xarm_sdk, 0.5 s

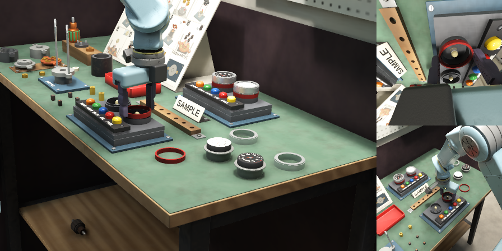R 519 -60 59, 0 0 -100, -99 -16 0, 58. Camera -102 -1146 496, 52 78 -36, 84 -55 3
arm.set_servo_cartesian([518.6, -59.8, 58.6, -179.8, -0.3, -81.0])
arm.set_gripper_position(682)

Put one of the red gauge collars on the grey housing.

arm.set_servo_cartesian([518.3, -59.7, 56.2, -179.8, -0.3, -80.5])
arm.set_gripper_position(850)
